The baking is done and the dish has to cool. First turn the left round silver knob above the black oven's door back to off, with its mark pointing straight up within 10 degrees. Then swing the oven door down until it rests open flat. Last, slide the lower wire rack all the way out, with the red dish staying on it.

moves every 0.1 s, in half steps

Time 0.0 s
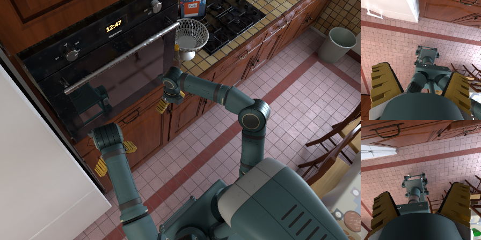C563 R511767406500600500573500569087e584710364 L465726324500600500573500569087e500701251

R500500500500500500463
R500494503502502501500 L498496506503500503500
R502488504505502507500 L493488515508500506500
R501474508508506512500 L487476528514500514500
R503460513513508518500 L482464542522500520500
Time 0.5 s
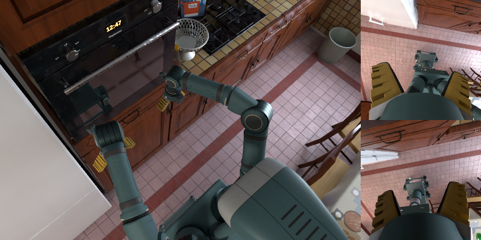C563 R511763408494600504575501566072e586709363 L463722328493599508573500569087e500701251

R505452517515510523500 L478458549527500524500
R506448518515512525500 L477456551527500527500
R504442521516512528500 L477454554529500528500
R502442520516510528500 L480454551528502525500
R502442520517510529500 L480452551530502527500
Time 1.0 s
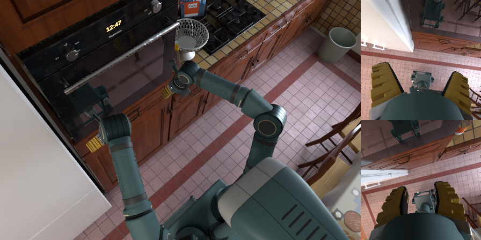C563 R512749413472594520580511559051e595705356 L457710341471590532573500568087e500701254

R503444518516510528500 L481452549529500528500
R505442519515510530500 L481452549529500528500
R504442521515510533500 L483450550529500528500
R502444523516508531500 L482452547530500527500
R502442523515506530500 L484452546530500527500
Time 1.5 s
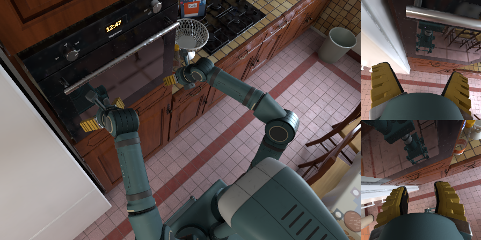C563 R513734418450579536579525555051e603703350 L452697354450569553573500568087e500701257

R501440521513506531500 L482450547529500528500
R504440521513506531500 L483450550529500528500
R504442521513506531500 L483452550530500527500
R502440523513504531500 L481454549530502527500
R502438523514502534500 L477452551529502528500
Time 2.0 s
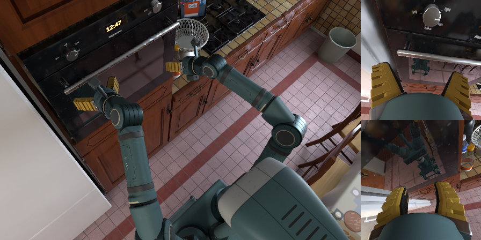C563 R513718424432557547572541556051e609702346 L447684367437540567573501568087e500701261

R502438523514502534500 L473454555529500528500
R502440523512502533500 L468456562529500528500
R500444523512500530500 L460460565528500525500
R499450520511500527500 L454466566525500523500
R502458517510500523500 L455476562521500519500
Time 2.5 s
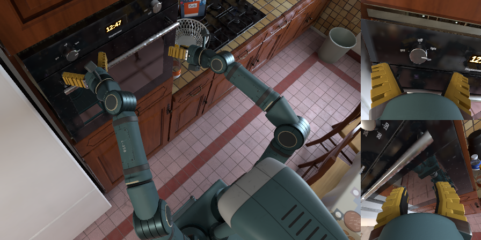C563 R513703429420531552560553560051e611702344 L438673384432508573573501568087e498704274

R503468513506500518500 L461486548514500514500
R501476508504498511500 L469492532508500509500
R499486502502498507500 L480498515
hold
R500500500 L500500500502500501500
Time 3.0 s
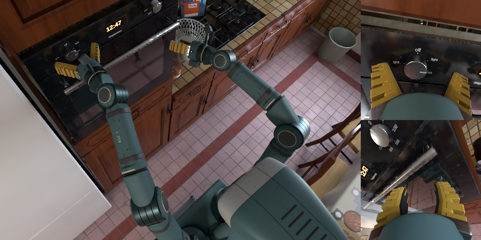C563 R514699431418524552555556562051e611702345 L432672390432501573573502568087e495707283

hold
hold
L499500502
hold
L498498499500500500460
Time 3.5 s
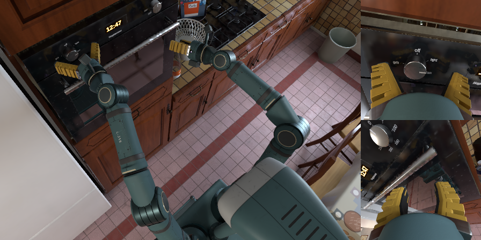C563 R514699431418524552555556562051e611702345 L432672390432500573573502568087e496707283

R500500500496502505500 L492492491500500500460
R499498502492502509500 L487486484500500500460
R497496503487502516500 L489488488
R497496507482502522500 L495496496500500500460
R497496510479502526500 L500500500500500500460
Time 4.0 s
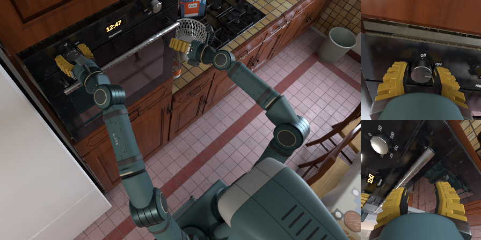C563 R513698432416518551548569554051e611702345 L430670388432500573573502568049e494708283

R497496510477502528500 L500500500500500500460
R495494509477502528500 L500500500500500500460
R494494508477502528500 L500500500504500495463
R491494511476500527500 L496500502515498484500
R490494512476498527500 L496500502527500470500
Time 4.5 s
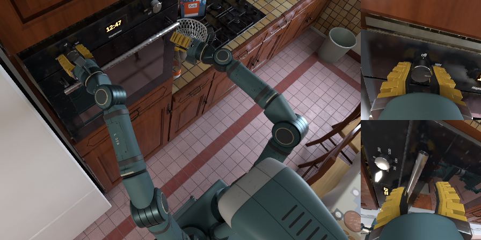C563 R512697434413508549528589537051e610702347 L431670387431500573573492568035e495707283

R489494514476498527500 L496500502545500451500
R486492514476498527500 L496500502560500435500
R483492517477498525500 L496500502568500429500
R476490520477496525500 L496500502569500427500
R465490528477494525500 L496500502570500426500
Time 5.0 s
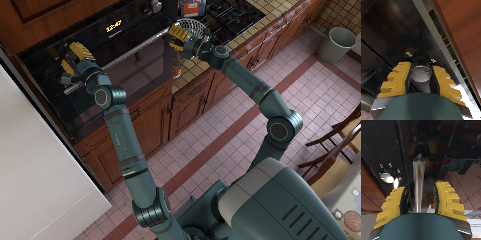C563 R507694439411497546505599516051e606704352 L431670387432500573546422543035e496707283

R454490532478494524500 L496500502568500426500
R448490533486498517500 L496500502560500435500
R451490529492498509500 L496500502551500446500
R460494521 L496500502538498459500
R476498514499500502500 L496500502524498473500
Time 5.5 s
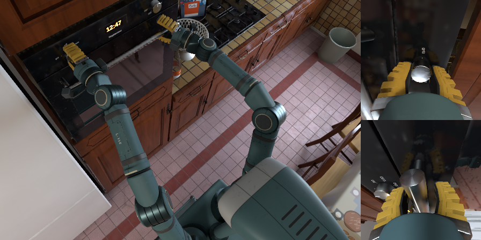C563 R496692446411492544494600506051e596708362 L431670387432500573501400501035e498706283

R488498506
L496500502505500494500
hold
hold
R499502502500500500460 L497500500501500498525
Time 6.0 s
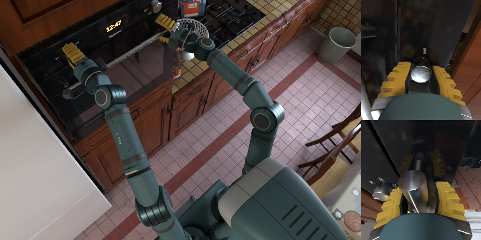C563 R495692446411492545494600506051e594708363 L431670387432500573498400498035e498706284

R499502502500500500460
R500500500500500500460 L498500499
L501500498
R500500500500500500467 L504500498501500498500
L507500495
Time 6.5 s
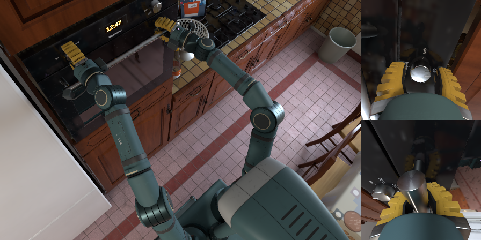C563 R495692447411492545494600506013e594708363 L431670387431500573497400498055e499706283

L513496487499500502500
L519490479
Re508504506 L515490481
Re513508513
Re514510514
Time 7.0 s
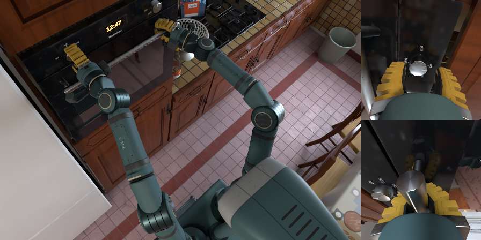C563 R495692447411492545494600506000e596709364 L434668384432500573498400498055e500704279

Re514510514
Re513510516
Re513510516
Re513510516
Re511510514
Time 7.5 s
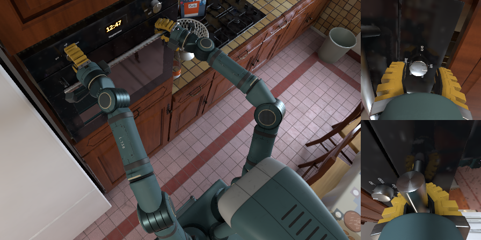C563 R495692447411492545494600506000e599712368 L434669384432500573498400498055e500704279

Re511510514
Re510512513 Le493502499
Re508512512
Re508510512
Re508508512
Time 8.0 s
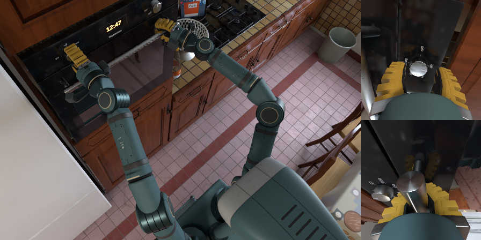C563 R495692447411492545494600506000e601715372 L434669384431500573498400498055e500704279

hold
Re505510509
hold
R500500500e507510511
Re506510512
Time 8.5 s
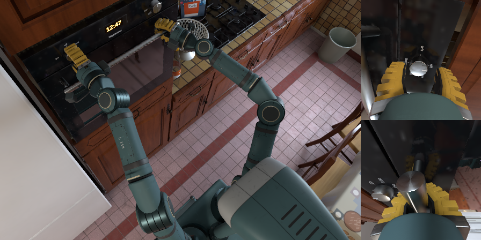C563 R495692447411492545494600506000e603717374 L434669384431500573498400498055e500704279

hold
Re504508508
hold
Re504510511
hold
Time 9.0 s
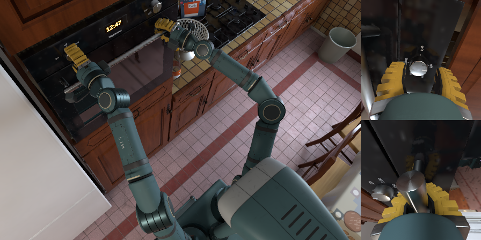C563 R495692447411492545494600506000e604719376 L434668384432500573498400498055e500704279

Re504508511
hold
Re504510511
R503500497502500501500 L505496494497500503500
R509500492506500505500 L523482475487500513500
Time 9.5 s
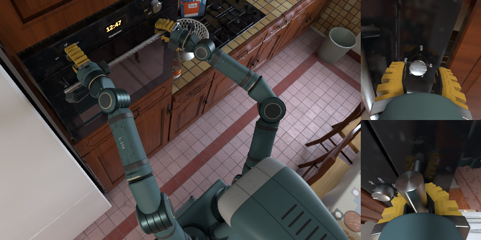C563 R495692446411491545493600507000e605721379 L435668383431500573500400500055e500704278

R518498481512500510500 L538472459478500521500
R530500470516500515500 L541468456473500524500
R541502456521500519500 L535474466471500526500
R550506445525500523500e569526504 L530478473471502526500
R557508438530500527500e573534505 L527480473471502526500
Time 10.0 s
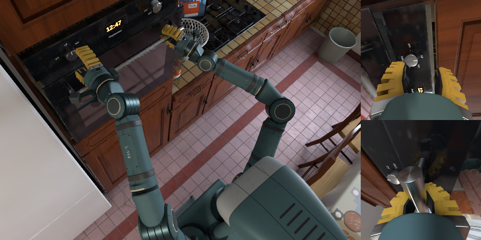C563 R502693439415469542477594524000e616725380 L443662375432503573523406525055e502701270

R561512434530498527500e571540508 L524480473470502527500
R559514437530498527500 L520484478470502527500
R556514440530500527500 L517488483471500526500
R556516440528500525500 L515490484471502526500
R559522437528500525500 L515488484470502527500
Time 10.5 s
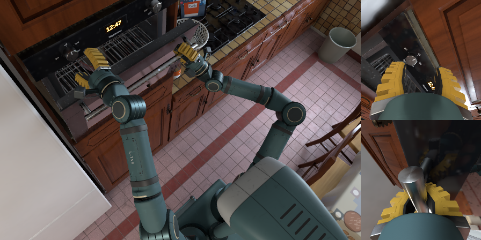C563 R517697423425440530457577547000e632736383 L447658370432506573544424548055e503701267

R562526432529500528500 L517488483470502527500
R564530431527498527500e544560512 L518490484471504526500
R564536431528498525500e542560508 L514492486471504526500
R566544428528500525500 L511492483473502527500
R568550426527500524500 L515492484473502527500
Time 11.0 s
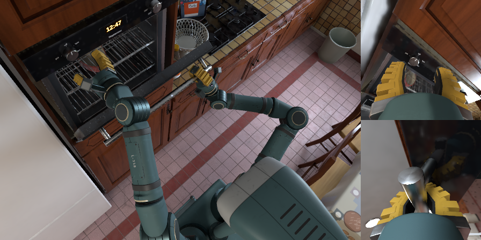C563 R533708406443419511441550563000e644753386 L450656367432509572561452563055e504700265

R565558429524500522500 L516494487470504527500
R561562434522498520500 L514494486470504527500
R557568438519498518500e532562495 L510496485471504526500
R552574442517500514500e532556490 L510496488471504526500
R550584445516500513500e531558487 L509496489471504526500
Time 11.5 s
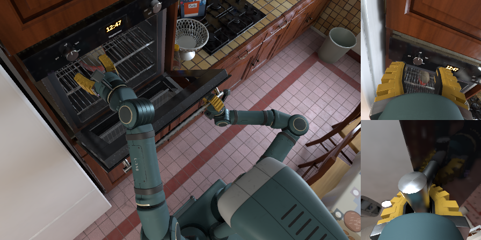C563 R548725391457410497435529570000e653771385 L452656364432512572570483569055e504700263

R545586451512500510500e527560486 L510496490473506524500
R540590457509500508500 L508498491474506523500
R534594461506500505500 L506500492479504519500
R529596467502498501500 L505500497486502514500
R524598473498498499500 L503500500491502508500
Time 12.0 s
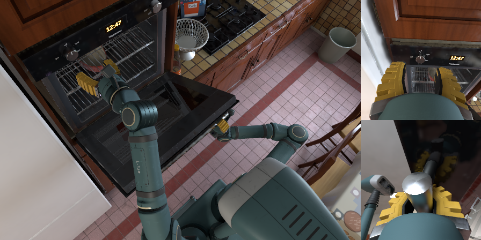C563 R560751378465407488432516572000e660788381 L455655362432514572574512567055e504700262

R519602477 L500500500495500503500
R514606483495500493500
R510610488492500491500 L499502502500500500500
R504608495490498490500
R500608500486496486500e510546475
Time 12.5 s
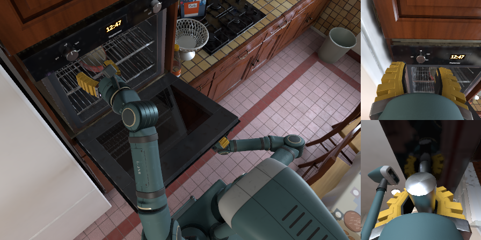C563 R565779372465407488433516572001e664804375 L455655362432514572574514566055e504700262

R496604505482498481500e511538473 L497500503
R495594503485498483500e505532481
R496580502487498484500
R496566505487498484500
R496552505487498487500
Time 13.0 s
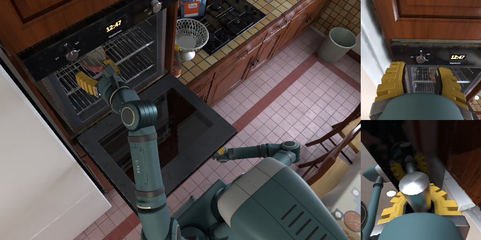C563 R564799373458409495434526571000e664814371 L454655362432514572574514566055e504700262

R497538503487498487500
R497526503
R499514502495500493500
hold
hold
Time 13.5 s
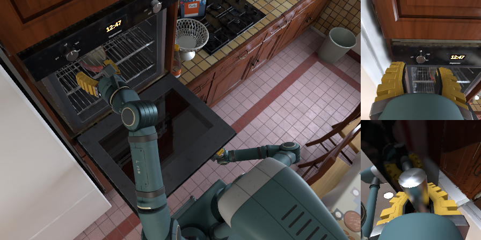C563 R564804373454411499435533569000e664815370 L455655362432514572574514566055e504700262

R502504501497500497539 L505518507496500505481
L510538513490502510500
R503506500 L516562521483504515500
L521580528479504519500
R502504501 L524596534474506523500
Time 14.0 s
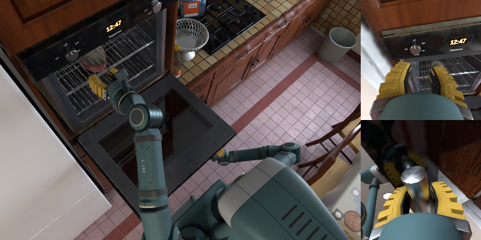C563 R564805373453412500436534568040e664815370 L458670367432515572572531562038e505699258

R502504501 L521600538474506523500
R504512501 L518600538474506523500
R510520500e506508489 L518598538474506523500
R520536501e508512483 L520600539473506524500
R527548501498500499500e511510480 L517598539474506523500
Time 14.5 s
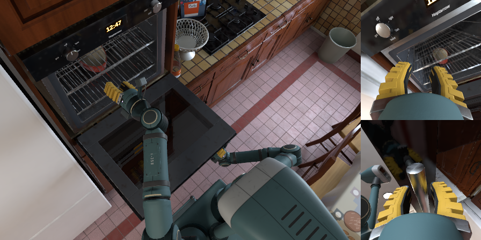C563 R567810373453412500436534568040e665816368 L463693376433517572566557548038e505700258

R530556504495500493500e512504479 L516600541474506523500
R533558506490500490500e516496477 L513598541474506523500
R537558509484500485500e520488475 L512600543472508521500
R535552510481500482500 L509596546475508521500
R530544511481500482500 L506598546474506523500
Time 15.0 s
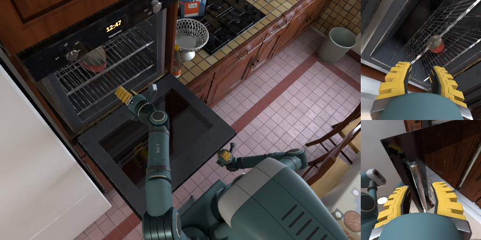C563 R576826375442419511441551563040e670814361 L466722389433521571553581526038e504701269

R524532512483500483500 L504596547474506523500
R517522508484500487500 L501596550475508521500
R509514505491500492500 L497594552476508520500
R503506503495500496500 L491592552478508521500
L486592556478508521500
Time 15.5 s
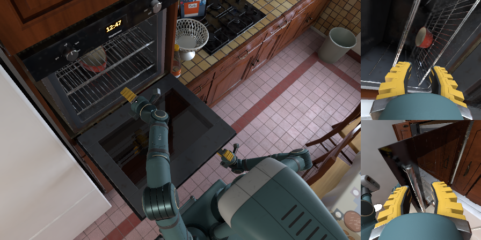C563 R580830377436426519446561558040e673810360 L466748403433523571536593503038e503706287

L481586559479506519500
L477584561481506518500
L468582565481506518500
L462572567483506515500
L457560566487506510500
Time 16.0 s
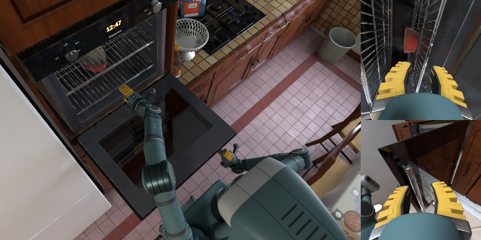C563 R580830377436426519446561558040e673809360 L458769420433526570521597485038e501718308

L454548560491504508500
L457530550
L463520539497502503500
L475510528
L483506517
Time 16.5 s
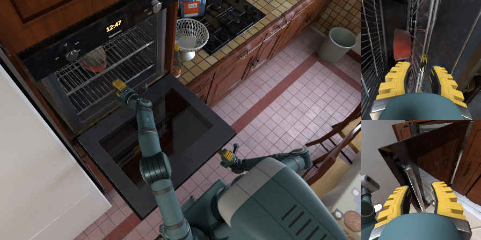C563 R580830377436426519446561558040e673809360 L449776430434526570518597481038e498731320

L491502508
hold
L500498500
hold
hold
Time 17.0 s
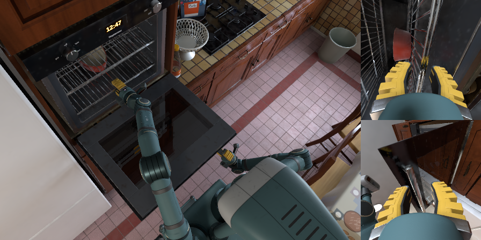C563 R580830377436426518446561558040e673810360 L447776431434526570518597481038e497732320

hold
L500500500500500500462
hold
hold
hold
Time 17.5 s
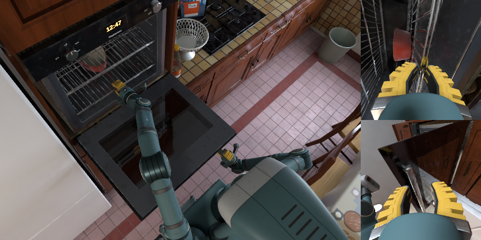C563 R580830377436426518446561558040e673810360 L448776431434526570518597481012e497732320

hold
hold
L503500497
L508500491
L519500479
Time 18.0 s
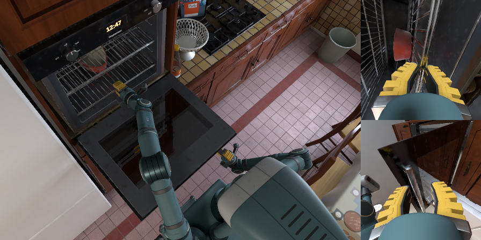C563 R579830377436426519446561558040e673810360 L449776430434525571517597482011e498731320

L533500465
L545500451
L555500442
L560500435
L562500432
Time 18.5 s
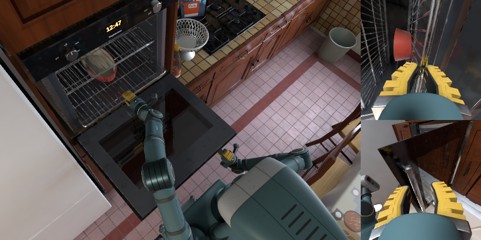C563 R579830377436426518446561558040e673810360 L461776418434525571517597482011e501721311

L562500432
L562500432
L562500432e525464459
L562500432
L561500434
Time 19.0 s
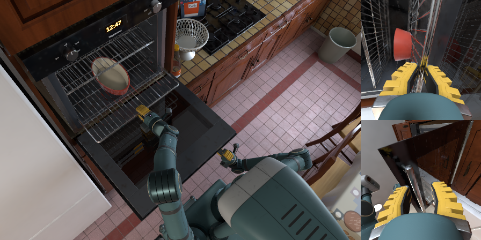C563 R580830377436426518446561558040e673809360 L479776398434525571517597482011e506711299

L555500439
L548500447
L542500454
L534500461
L528500469
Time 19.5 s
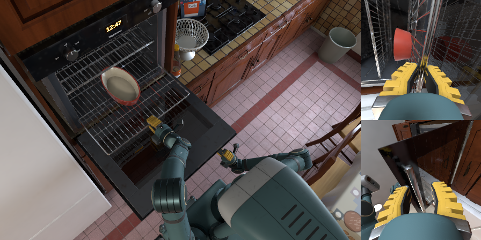C563 R580830377436426518446561558040e673810360 L490776386434525571517597482011e510706291

L520500475
L514500483
L508500491
hold
hold
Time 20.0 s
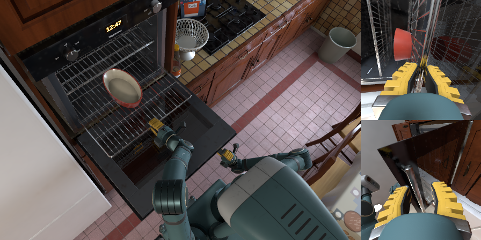C563 R579830377436426519446561558040e673809360 L493776384434525571517597482010e510705290

L505500494497500497538
L504500495
L503500497
hold
L504496495
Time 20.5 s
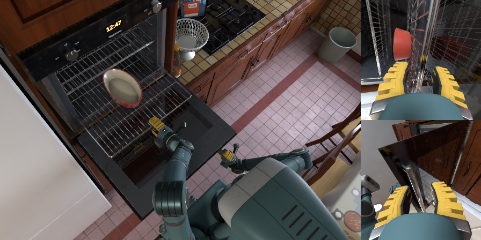C563 R580830377436426518446561558040e673809360 L493776383434526571518597481046e510705289

L510492488
L524480473497500497500
L535464464494500495500
L538444459489498488500
L536430462484498485500
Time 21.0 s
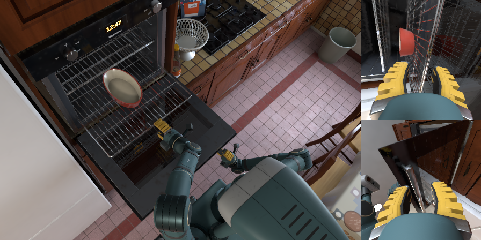C563 R580830377436426518446561558040e673809360 L501766375435534568524594475046e512701278

L528430471483500483500
L521438481484502485500
L512454489487500487500
L505472494491500492500
L501488498
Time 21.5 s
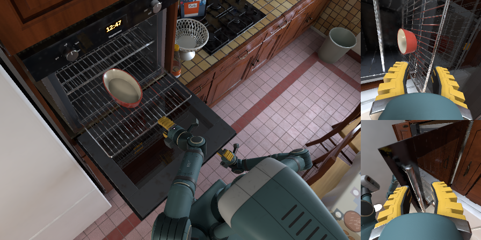C563 R580830377436426518446561558040e673810360 L505754371440548564533587465046e511698265

hold
hold
L500500500
hold
hold
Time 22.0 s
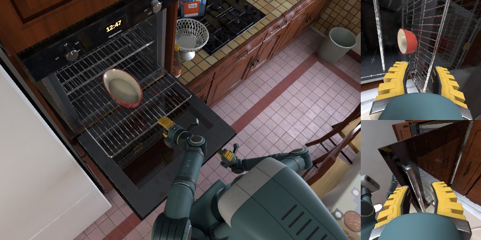C563 R580830377436426518446561558040e673809360 L505753371440548564533587464046e511698264

hold
hold
hold
hold
hold
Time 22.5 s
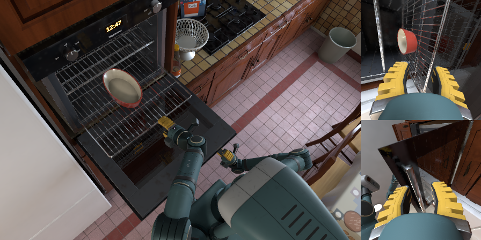C563 R580830377436426518446561558040e673809360 L505753371440548564533587465046e511698264

hold
hold
hold
hold
hold
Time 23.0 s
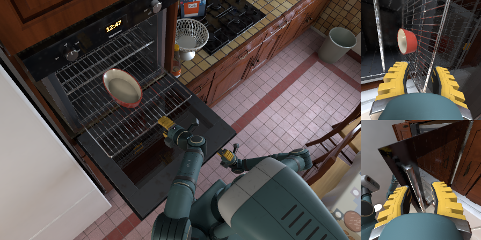C563 R580830377436426518446561558040e673809360 L505753371440548564533587465046e511698264

done
